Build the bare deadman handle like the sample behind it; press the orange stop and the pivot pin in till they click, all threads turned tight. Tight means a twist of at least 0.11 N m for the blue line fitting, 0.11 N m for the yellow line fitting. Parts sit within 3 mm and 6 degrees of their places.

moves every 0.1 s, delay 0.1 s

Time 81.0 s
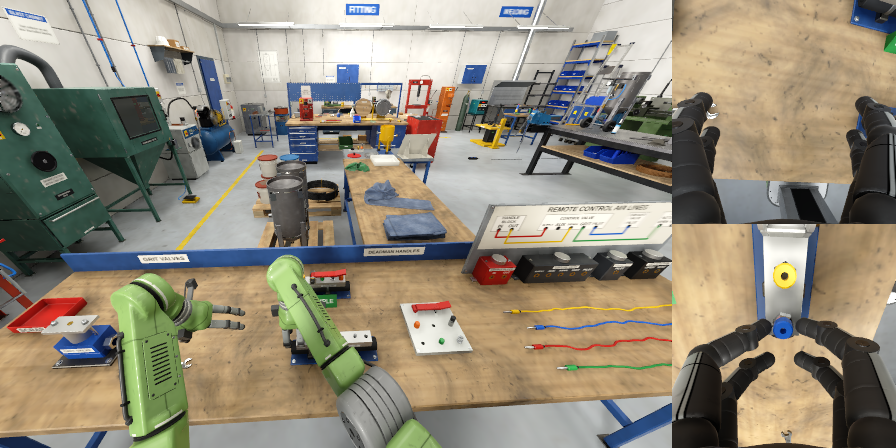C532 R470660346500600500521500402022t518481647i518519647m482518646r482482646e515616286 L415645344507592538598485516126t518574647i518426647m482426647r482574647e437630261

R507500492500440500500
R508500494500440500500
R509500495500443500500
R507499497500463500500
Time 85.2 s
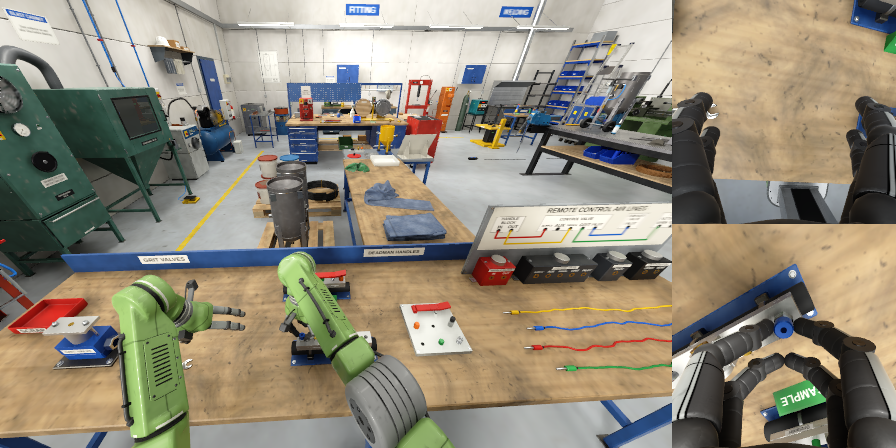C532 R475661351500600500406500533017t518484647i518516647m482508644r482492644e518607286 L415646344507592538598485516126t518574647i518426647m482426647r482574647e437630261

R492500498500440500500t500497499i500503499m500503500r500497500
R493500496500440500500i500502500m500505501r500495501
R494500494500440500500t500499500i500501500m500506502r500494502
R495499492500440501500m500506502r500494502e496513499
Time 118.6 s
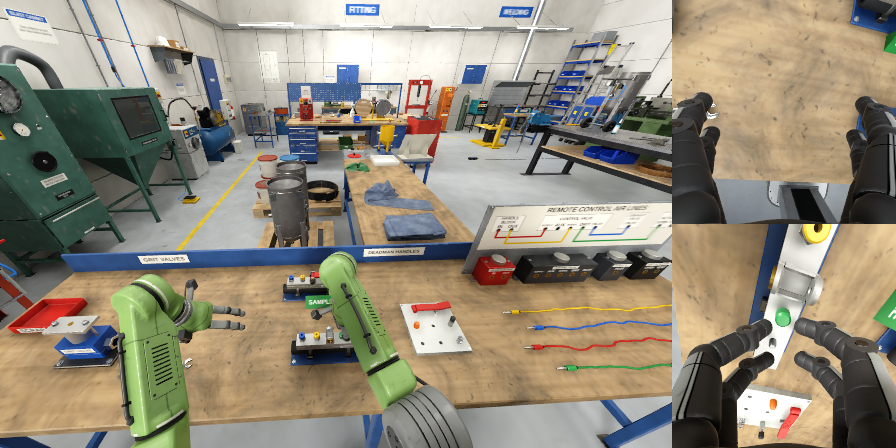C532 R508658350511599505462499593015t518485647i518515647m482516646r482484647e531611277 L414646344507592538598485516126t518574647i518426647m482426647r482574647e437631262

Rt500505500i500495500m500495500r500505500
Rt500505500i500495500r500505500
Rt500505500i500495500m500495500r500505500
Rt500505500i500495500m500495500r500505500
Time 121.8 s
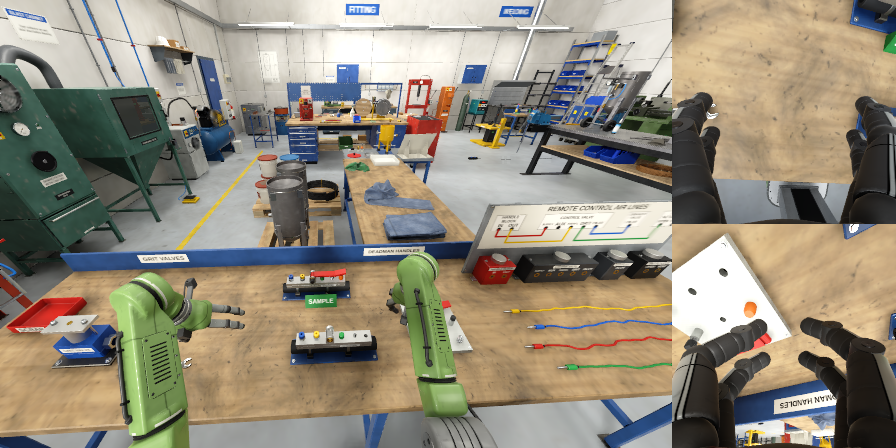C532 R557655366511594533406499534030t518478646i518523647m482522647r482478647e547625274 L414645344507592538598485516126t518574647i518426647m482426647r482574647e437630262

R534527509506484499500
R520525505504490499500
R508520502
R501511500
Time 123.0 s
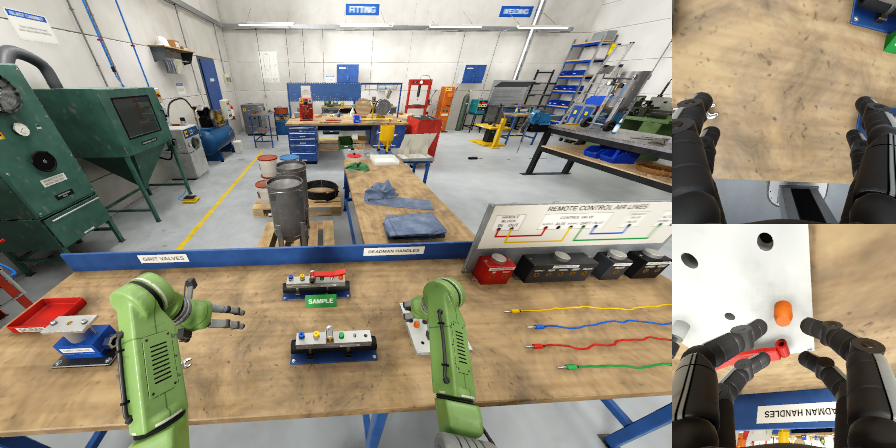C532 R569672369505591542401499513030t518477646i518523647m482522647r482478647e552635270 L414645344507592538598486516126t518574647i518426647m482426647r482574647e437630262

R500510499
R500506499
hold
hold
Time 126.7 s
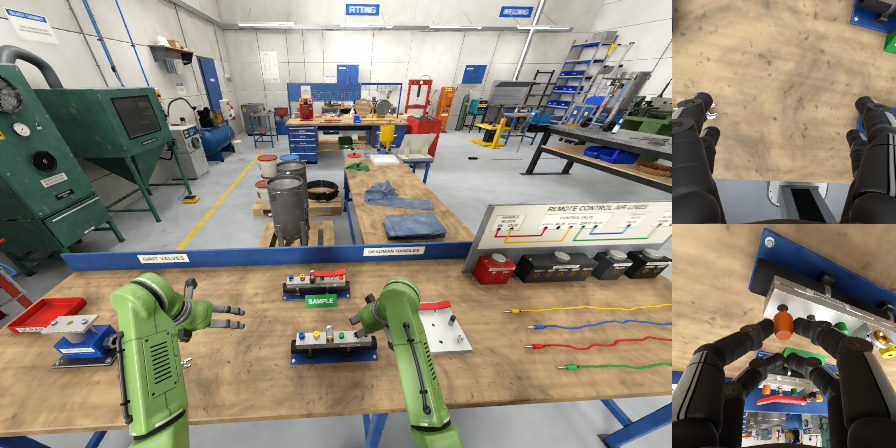C532 R520657352480591536411498454014t518485647i518515647m482509644r482493644e544633261 L414645344507592538598486516126t518574647i518426647m482426647r482574647e437630262

R501505499
R501504499
R501504499
R501505498
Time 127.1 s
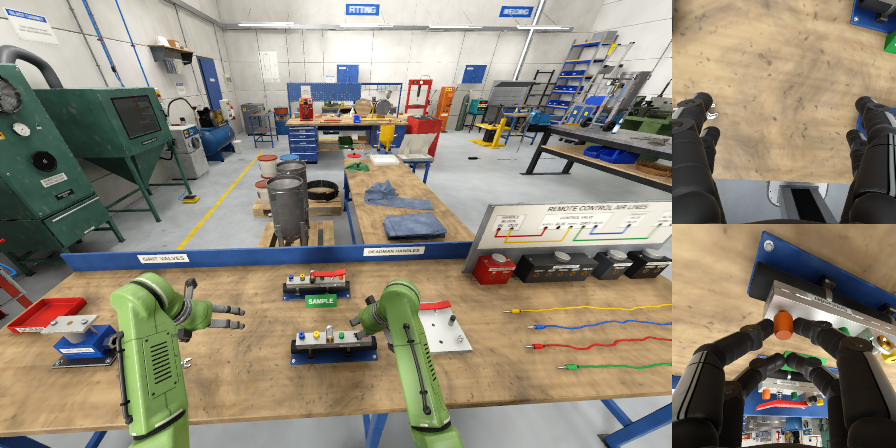C532 R520659352479591536411497454014t518485647i518515647m482509644r482493644e544634260 L414645344507592538598486516126t518574647i518426647m482426647r482574647e437630262

hold
R500502499
hold
hold
Rt500506498i500492497
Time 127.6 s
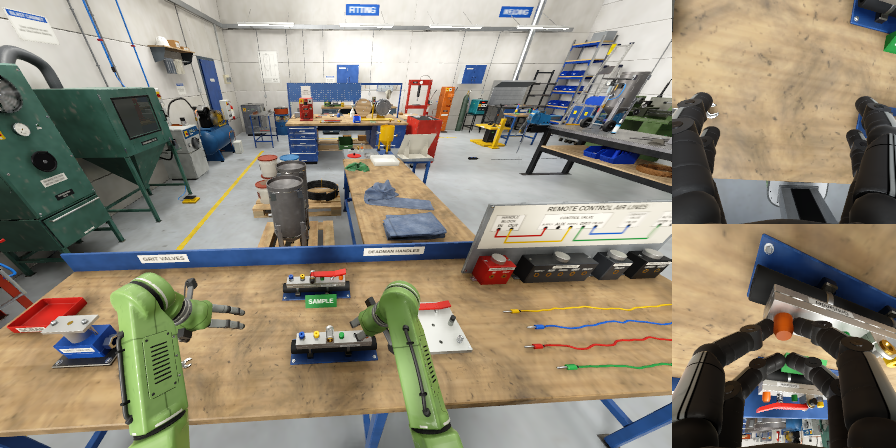C532 R521660352479591536411498454016t518484647i518516647m482509644r482493644e544634260 L414645344507592538598486516126t518574647i518426647m482426647r482574647e437630262

Rt500502499i500497499
Rt500499500i500501500m500501500r500499500
R500500499t500499500i500501500m500502500r500498500
Rt500498500i500502500m500503500r500497500
Rt500497500i500502500m500503500r500497500
Rt500495500i500505500m500506501r500492501
Rt500497500i500505500m500507502r500491502
Ri500505500m500507502r500492502
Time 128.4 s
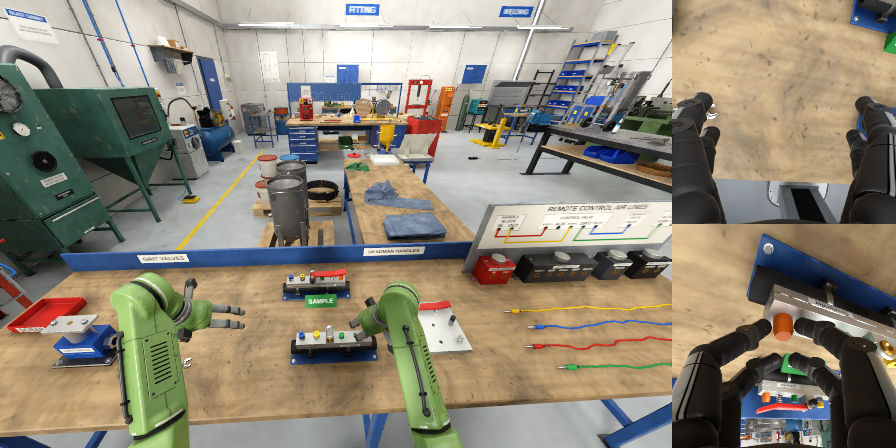C532 R520660352479591536411497454024t518480647i518519647m482514645r482487645e544634260 L414645344507592538598486516126t518574647i518426647m482426647r482574647e437630262

Ri500501499r500494501
R501499499500500499500m500503501
R500495500496500497500
R499490501491500495500
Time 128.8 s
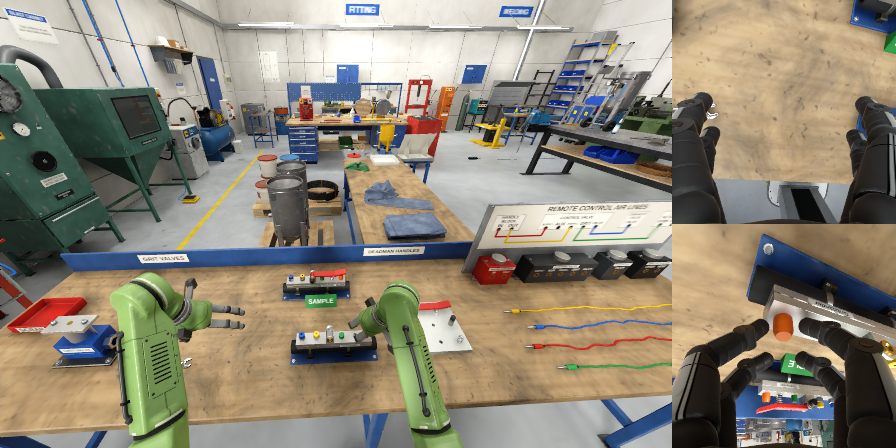C532 R521660352480591535411498454026t518479647i518521646m482519646r482480646e544633261 L414645344507592538598486516126t518574647i518426647m482426647r482574647e437630262

R498489502487499492500m500501500
R498491502485499491500
R499493502487500492500
R499494501490500494500
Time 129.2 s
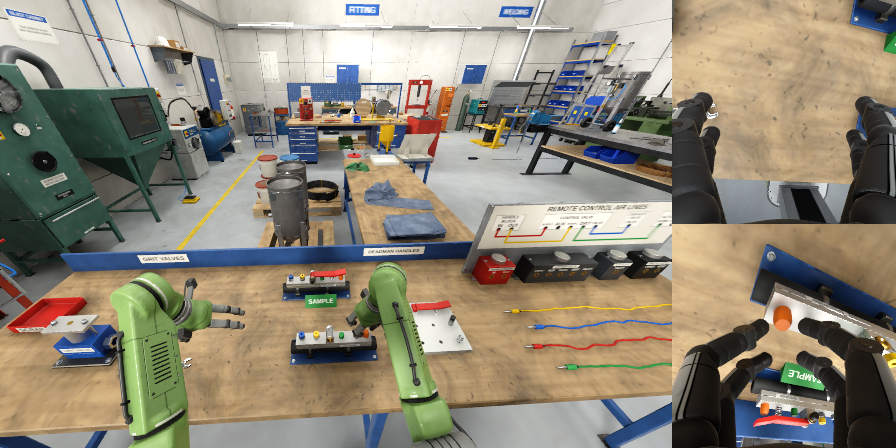C532 R520657353488597520411499454026t518479647i518521646m482520647r482480646e541626270 L414645344507592538598486516126t518574647i518426647m482426647r482574647e437630262

R500496499494500496500
hold
hold
hold
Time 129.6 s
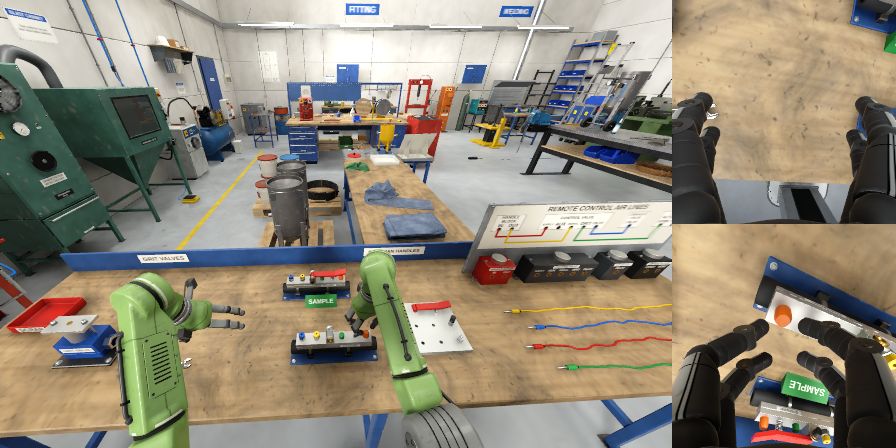C532 R520656352494599510411500454026t518479647i518521646m482520647r482480646e540620275 L414645344507592538598486516126t518574647i518426647m482426647r482574647e437630261

Rt500504499i500498500m500497500r500502500
R500500500t500506499i500496500m500495500r500504500
Rt500506500m500495500
Rt500505500i500496500m500495500r500504500
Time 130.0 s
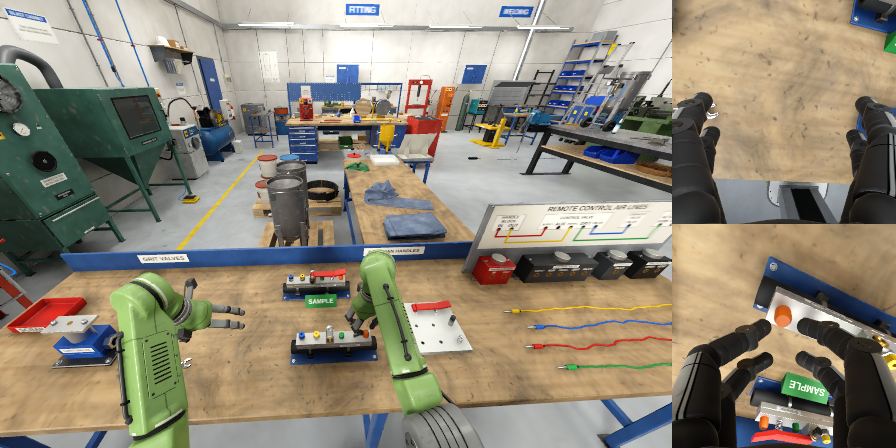C532 R520656353494599510411500454019t518484646i518519646m482517647r482482646e540621276 L414645344507592538598486516126t518574647i518426647m482426647r482574647e437630262

Rt500504500i500496500m500495500r500504500
Rt500505500i500496500m500495500
Rt500505500i500496500m500495500r500504500
Rt500505500i500496500m500495500r500504500
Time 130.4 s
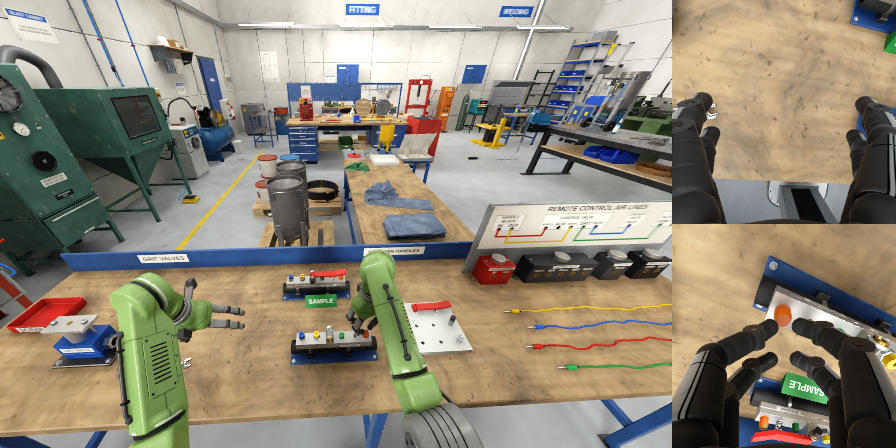C532 R520656353494599510411500454010t518489646i518515646m482512647r482486646e540621276 L414645344507592538598486516126t518574647i518426647m482426647r482574647e437630262

Rt500505500i500496500m500495500r500504500
Rt500504500i500496500m500495500r500504500
Ri500496500m500496500r500504500
Ri500495500r500504500
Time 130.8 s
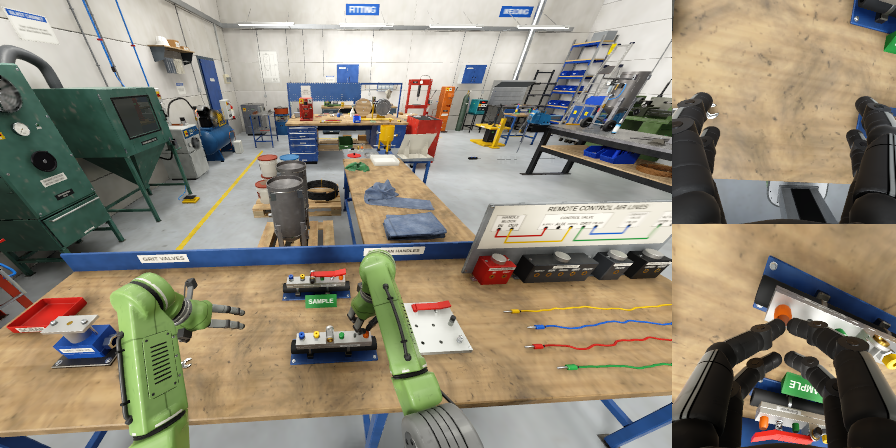C532 R520656353494599510411500454000t518495647i518510646m482507647r482490646e540621276 L414645344507592538598486516126t518574647i518426647m482426647r482574647e437630262

Ri500495500r500504500
R501502499t500505498i500494498m500493497r500505498
R501504499r500505498
R501507498i500495497
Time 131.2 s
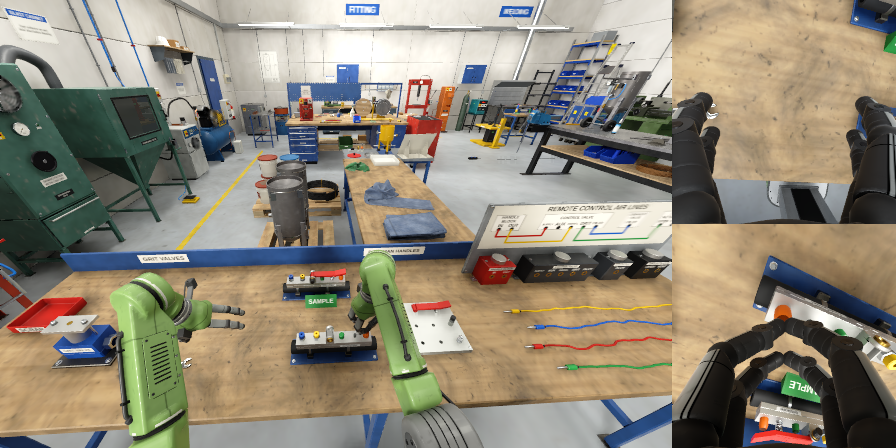C532 R520657353494599510411500454000t518496647i518508647m482505647r482493647e540621275 L414645344507592538598486516126t518574647i518426647m482426647r482574647e437630262

R501511497t500507497i500491495m500490495r500508496
R501515496i500491496
R500519495
R500522496m500490496
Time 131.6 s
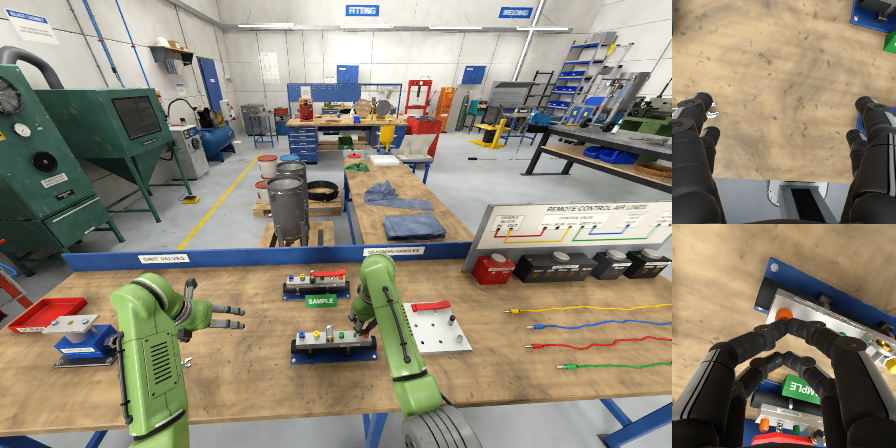C532 R520658353495599512411501454000t518498645i518510647m482504646r482493646e540622276 L414645345507592539598485516126t518574647i518426647m482426647r482574647e437630263

R500525495i500489496r500509497
R501526495t501505499i500487496m500488495r500510496
Rt501504500i500489497m500491496r500508497
Rm500491496
Ri500489496
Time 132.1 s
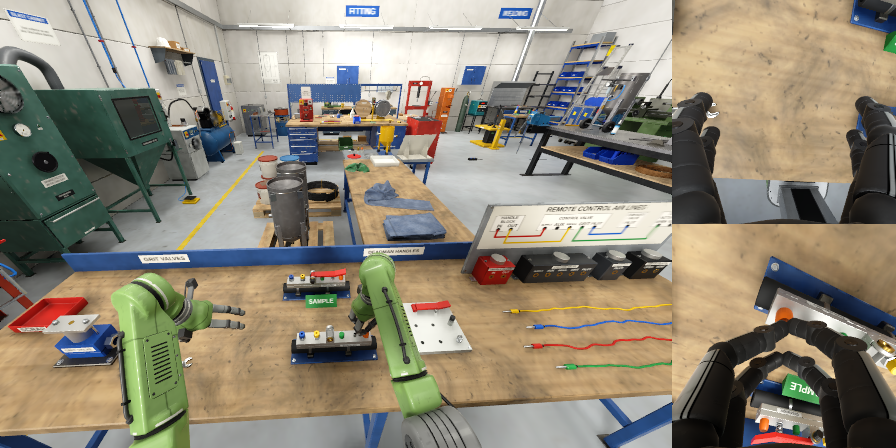C532 R521658354495599512411501454000t517498644i518510647m482504647r482492647e540622276 L415645345507592539598485516126t518574647i518426647m482426647r482574647e437630263

R500524495
R500516497t501498501i500495498m500497498r500503498
R499507499t501489502i500504499m500508499r500494499
R499501500t501482502i500510500m500515500r500488500
R500496499t501481503i500510501m500515500r500488501
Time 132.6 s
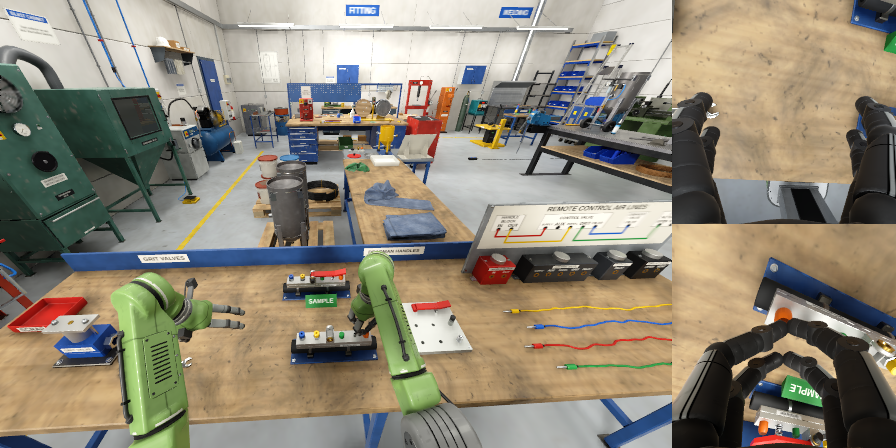C532 R520658353495599510411500454004t518494643i518513646m482510646r482488646e539621276 L414645344507592538598486516126t518574647i518426647m482426647r482574647e437630262

R501495498t501481504r500492501
R501495498t500495501
R501498498t500501500
R501501499i500501500
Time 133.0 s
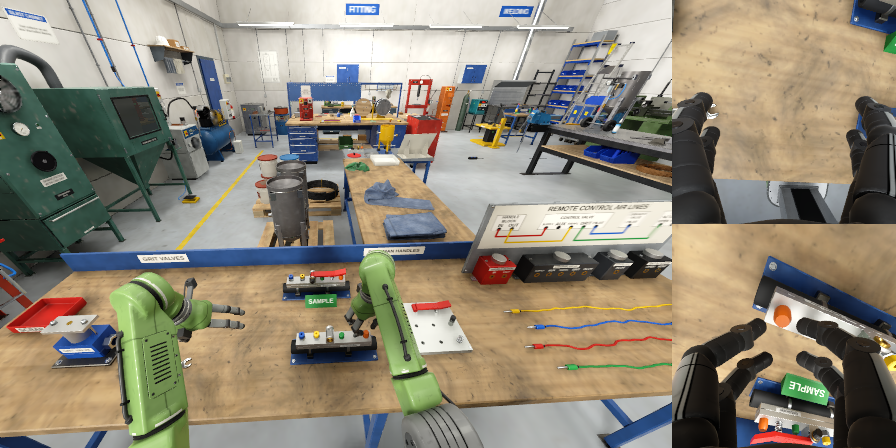C532 R520656353494599510411500454026t518478647i518520647m482520646r482480647e539621275 L414645344507592538598486516126t518574647i518426647m482426647r482574647e437630262

R501508499
R500514500
R500514499
R501509499
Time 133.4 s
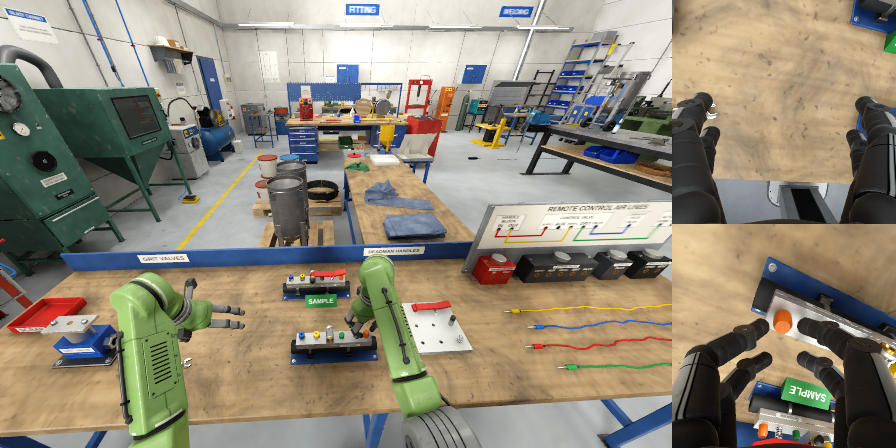C532 R520661353494599510411500454025t518479647i518520647m482520646r482480647e540623275 L414645344507592538598486516126t518574647i518426647m482426647r482574647e437630262

hold
hold
R500500499
R500500499
Rt500503500i500497500m500498500r500503500
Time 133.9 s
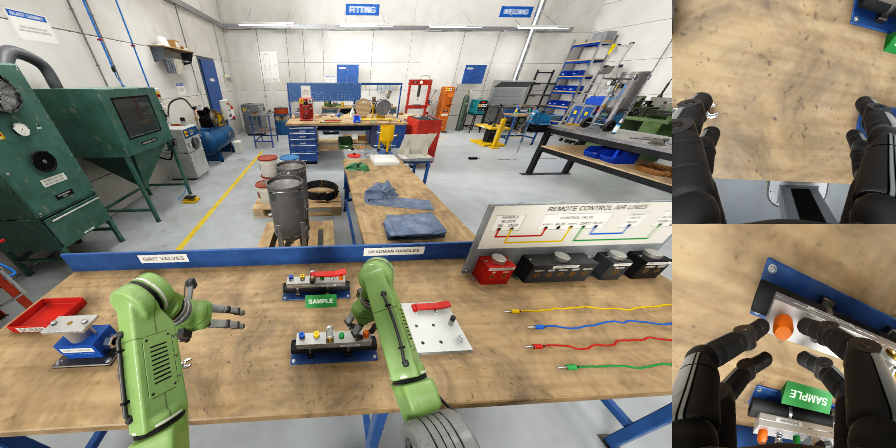C532 R520662353494599510411500454025t518480647i518520647m482520646r482480647e540624275 L414645344507592538598486516126t518574647i518426647m482426647r482574647e437630262

Rt500506500i500495500m500496500r500505500
Ri500495500m500496500r500505500
Rt500505500i500495500m500495500r500506500
Rt500500499i500495500m500495500
Rt500502499i500499499m500498500r500501499
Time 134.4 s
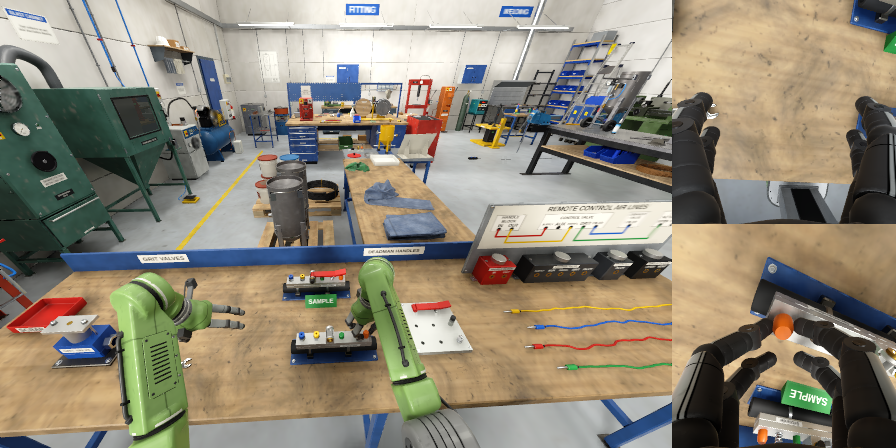C532 R520662353494599510411500454016t518484647i518516647m482516646r482485647e540624275 L414645344507592538598486516126t518574647i518426647m482426647r482574647e437630262

Rt500506498i500494498m500497499r500504498
hold
Rm500498499
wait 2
R500499499
R500498499
R500497499
R500496499
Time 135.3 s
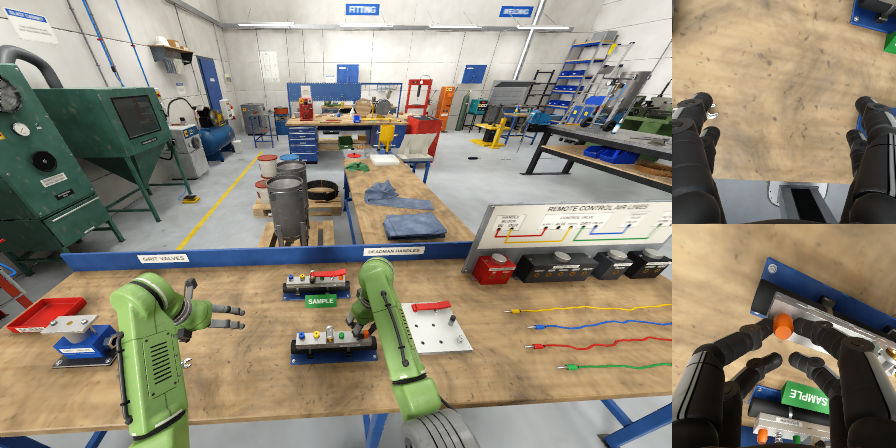C532 R520662353494599510411500454015t518485647i518515647m482512645r482490645e540624275 L414645344507592538598486516126t518574647i518426647m482426647r482574647e437630262

hold
hold
hold
R500490498t500502499i500497499
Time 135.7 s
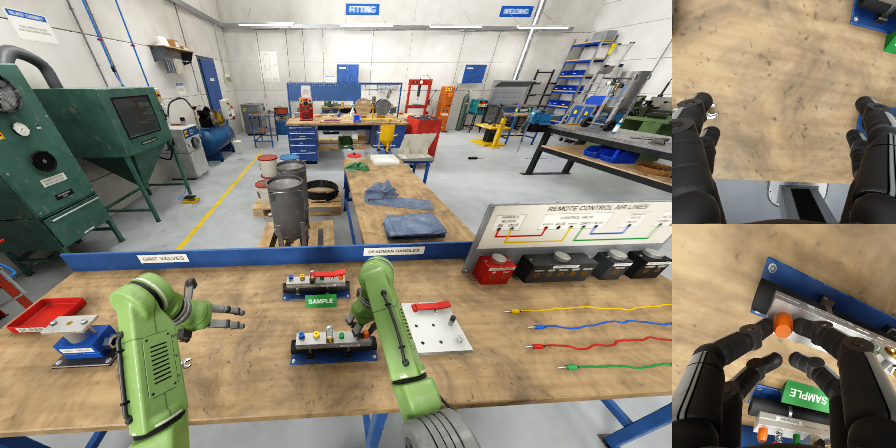C532 R520661353494599510411500454015t519484647i518515647m482512645r482490645e540623274 L414645344507592538598486516126t518574647i518426647m482426647r482574647e437630261

R502481499t500501500i500501500
R511475499501502500500t500499500m500501500r500499500
R523476500502506501500t500495500i500505500m500505500r500494500
R541479501504510502500t500494500i500506500m500507501r500491501e513498496 Le500499501
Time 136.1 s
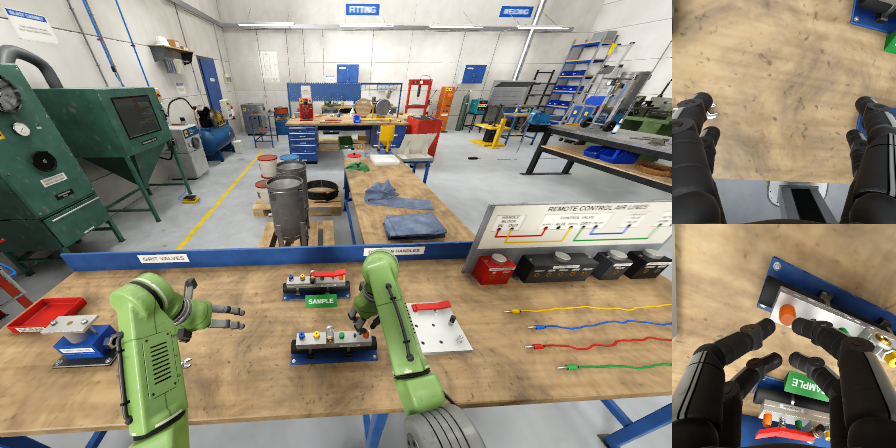C532 R523654353494599512411500455015t519484647i518516647m482512645r482490645e540620275 L415645344507592538598485516126t518574647i518426647m482426647r482574647e437630262

R555484502505513503500m500507501r500491501e518502493
R564490501506516502500r500494501e520507492 Le500499500
R567494501507517502500i500501500
R568498501507517501500
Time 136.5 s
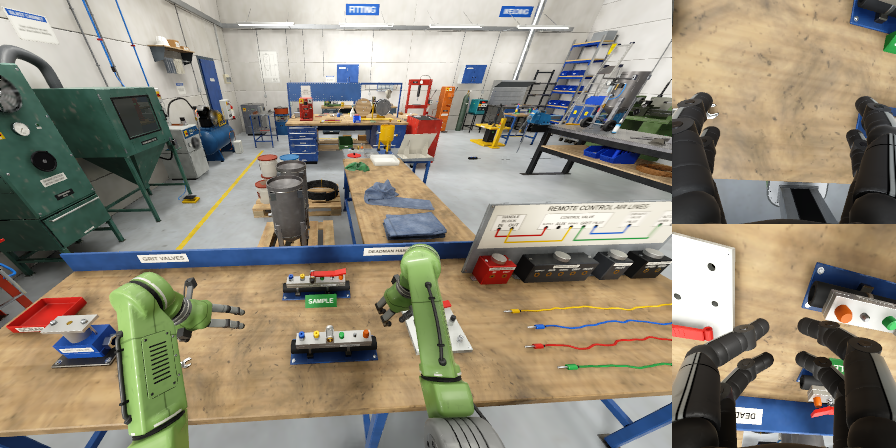C532 R548647354494597522403499476026t519479647i518521647m482520646r482480646e549621271 L414644344508592538598485516126t518574647i518426647m482426647r482574647e437629261

R567501501507517500500
R566506501508517500500
R565510501508517500500
R565516501508516499500
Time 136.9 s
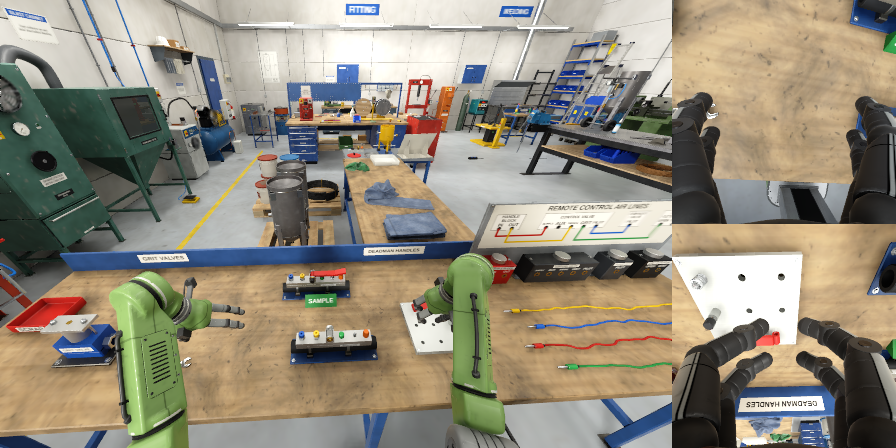C532 R572649355498595532400499497026t519479647i518521647m482520646r482480646e554624269 L414644344507592538598485516126t518574647i518426647m482426647r482574647e437629262

R561521501507515498500
R551528500506513498500
R539532500505511498500
R523529500
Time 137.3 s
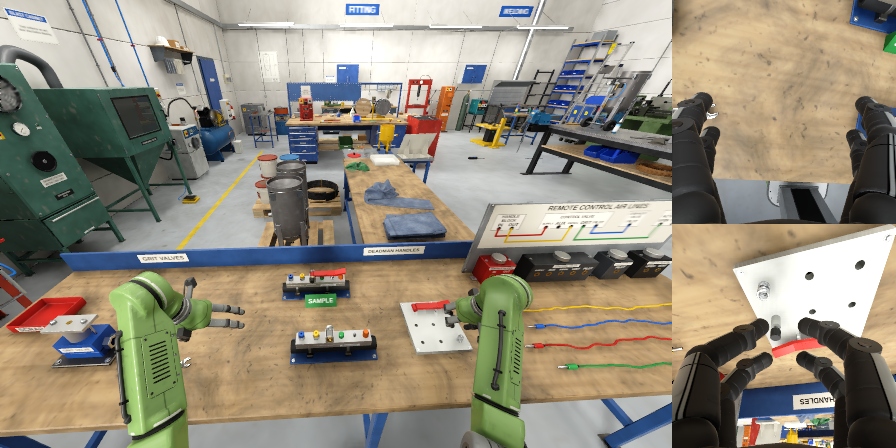C532 R595658355506592539401499517026t519479647i518521647m482520646r482480646e560630268 L414644344507592538598486516126t518574647i518426647m482426647r482574647e437629262

R510522500502503499500
R502512500
hold
hold
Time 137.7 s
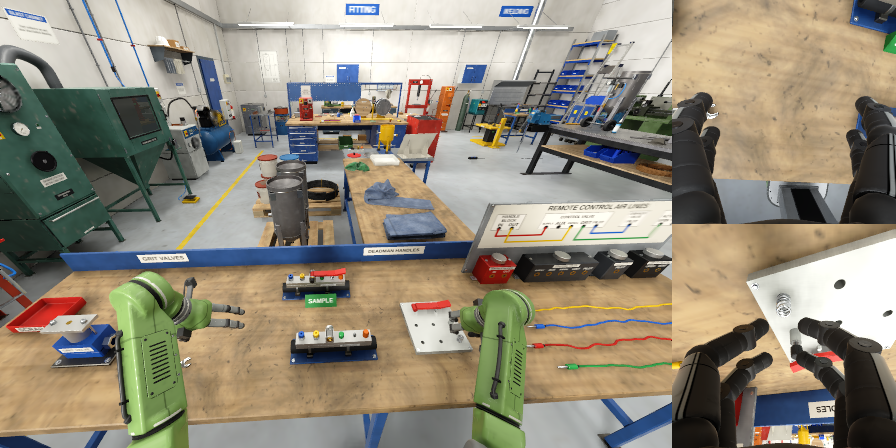C532 R600666356508591541402499521026t519479647i518521647m482520646r482480646e560634266 L414644344507592538598486516126t518574647i518426647m482426647r482574647e437629262

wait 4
R499499499
hold
hold
hold
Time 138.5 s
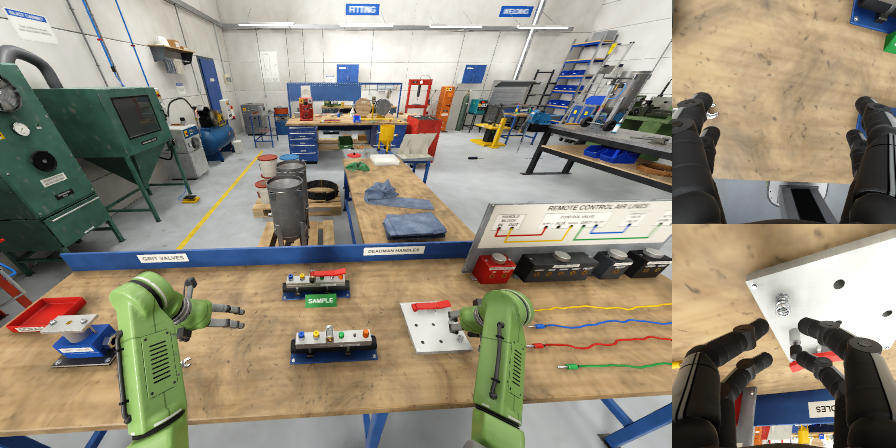C532 R600666356509591541402500521026t519479647i518521647m482520646r482480646e560634266 L414644344507592538598486516126t518574647i518426647m482426647r482574647e437629262

R500507499e498497497
R500514499500501499500e497501496 Le500497499
R499517499
R499516499
R500509500
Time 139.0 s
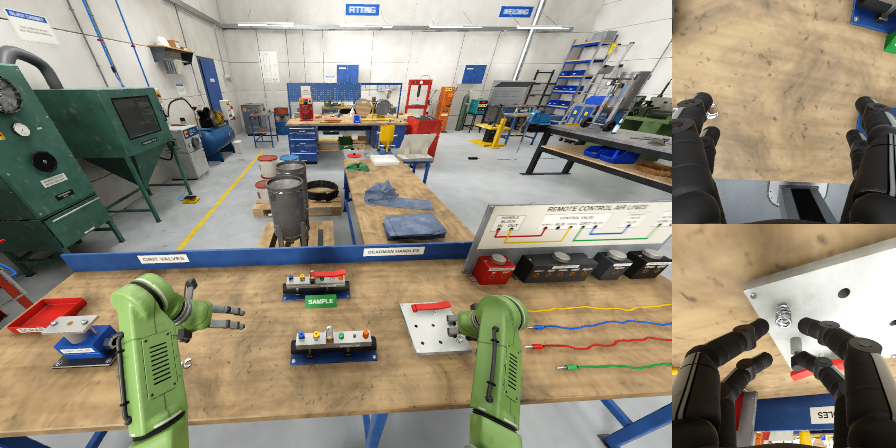C532 R600671356510591541402500522026t519479647i518521647m482520646r482480646e559636265 L414645344507592538598486516126t518574647i518426647m482426647r482574647e437629261

hold
hold
hold
Rt500506500i500494500m500496501r500504501
hold
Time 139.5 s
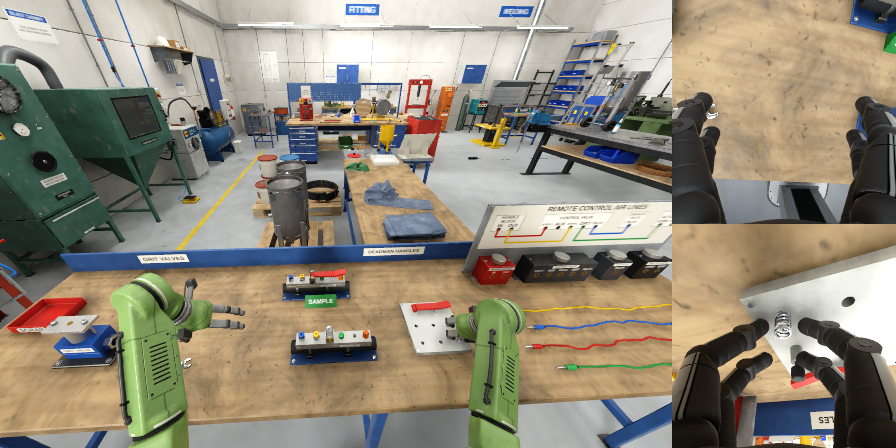C532 R600674356510591541402500522025t519479647i518521647m482520646r482480646e559636264 L414645344507592538598486516126t518574647i518426647m482426647r482574647e437629261

Rt500506500i500494500m500495500r500505500
Rt500504500i500495500m500494500r500506500
Rt500505498i500494498m500493498r500506498
Rt500508496i500488495m500489495r500511495
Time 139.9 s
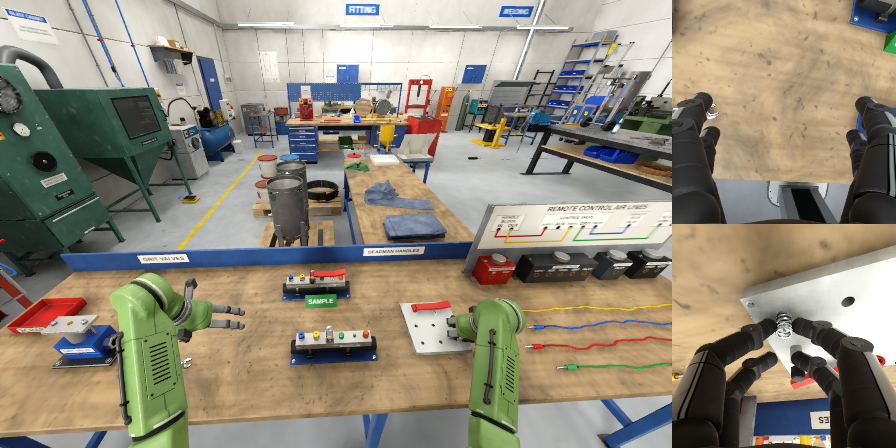C532 R600674356510591541402500522013t519486647i518515647m482514647r482486647e559636264 L414645344507592538598486516126t518574647i518426647m482426647r482574647e437629261

Rt500511495i500484493m500486494r500513494
Rm500490495
Rt500511496i500484493m500492497r500508497
hold
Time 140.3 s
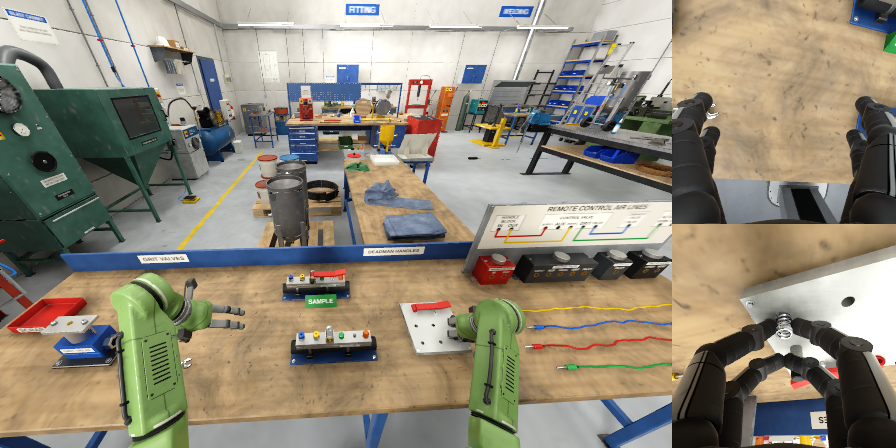C532 R600674356510591541402500522010t519487646i518513646m482506643r482494643e559636264 L414645344507592538598486516126t518574647i518426647m482426647r482574647e437629261

R500495499
R499488499
R497478499500499500500t500509496i500486494m500494497r500506497
R493471498500497500500
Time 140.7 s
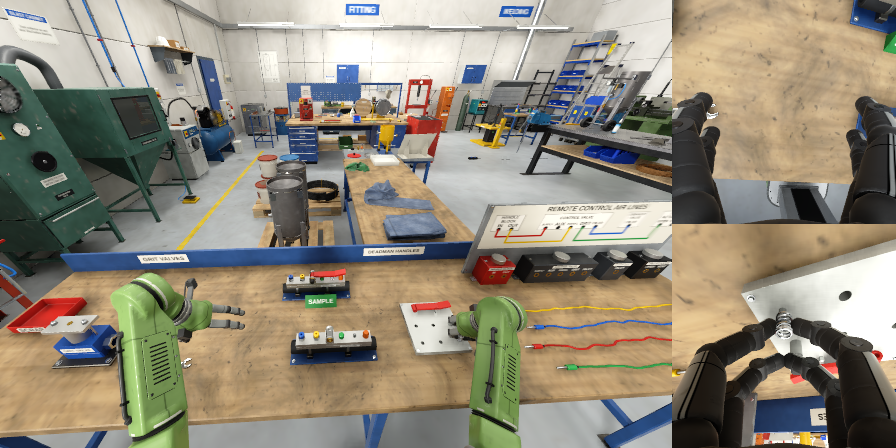C532 R600671356510591541402500522010t519487646i518513646m482506644r482494644e559636264 L414645344507592538598486516126t518574647i518426647m482426647r482574647e437629261

R482466498500493500500t500508497i500488495m500496498r500504498
R467463497500488500500
R454465497500483500500
R445471497500479501500
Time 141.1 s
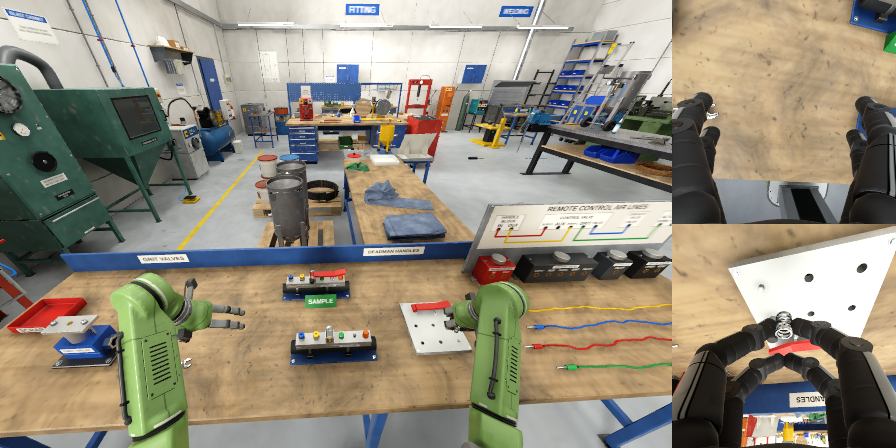C532 R590657355505591542400501510010t519487647i518513646m482506644r482493644e558632265 L414645344507592538598486516126t518574647i518426647m482426647r482574647e437629261

R440478496500478501500
R437483496500477501500
R436488496499476500500
R435492496499475501500
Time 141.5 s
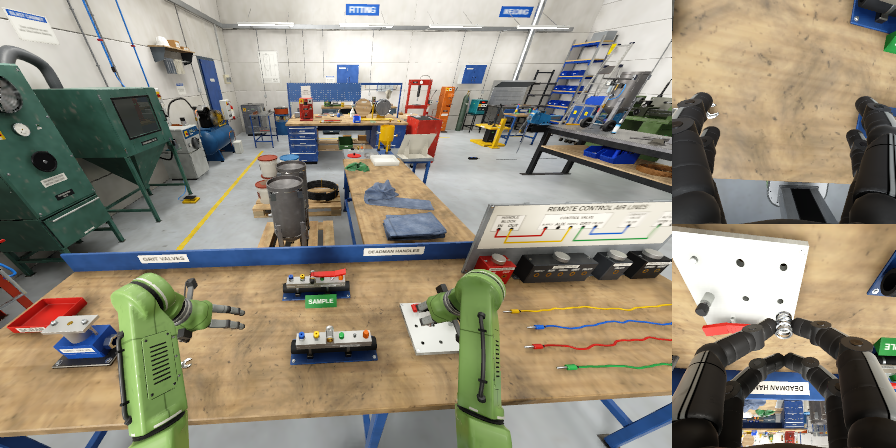C532 R565649354492590542402501479010t519487647i518513646m482506644r482493644e553629263 L414645344507592538598486516126t518574647i518426647m482426647r482574647e437629261

R435495495500475501500
R434498495500475501500
R435501495500476501500
R435504495500476501500i500489495m500497498r500504498
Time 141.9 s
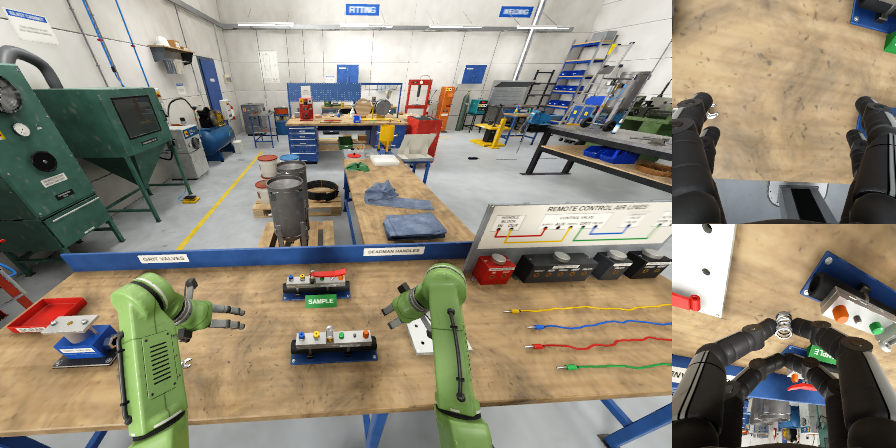C532 R535647353477591535417501444010t519487647i518513646m482506644r482493644e548627263 L414645344507592538598486516126t518574647i518426647m482426647r482574647e437629261

R439508495500477501500
R447512495500480501500
R461514496500485501500t500509496i500487495m500495498r500505498
R476516497500490501500t500510495i500485494m500493497r500506497
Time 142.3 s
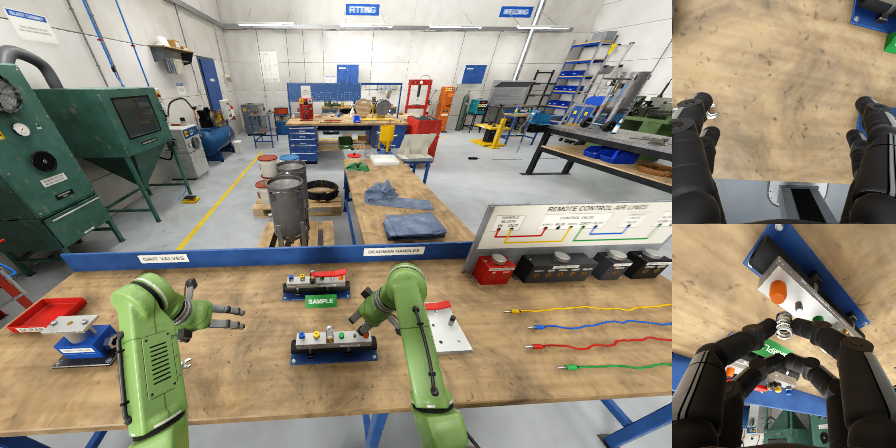C532 R515651351469591528434501425010t519487647i518514646m482507643r482494643e545628265 L414645344507592538598486516126t518574647i518426647m482426647r482574647e437629261

R488512498500495501500t500511495m500492497r500507497
Ri500484494
hold
Ri500484493
